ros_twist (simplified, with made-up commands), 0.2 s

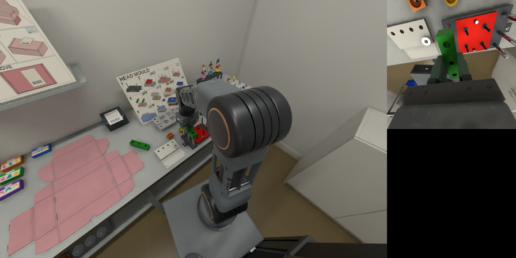R 406 -38 128, 0 0 -100, 23 -97 0, 25. Base. Head -27 49. Camera 9 131 611, 58 -30 -76, -45 -89 0

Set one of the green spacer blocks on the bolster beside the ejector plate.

twist: {linear: {x: 0.001, y: 0.000, z: -0.023}, angular: {x: 0.00, y: 0.00, z: 0.00}}
gripper: {position: 0.000}
cmd_vel: {linear: {x: 0.000, y: 0.000}, angular: {z: 0.00}}
head: {pan: 0.00, tilt: 0.00}
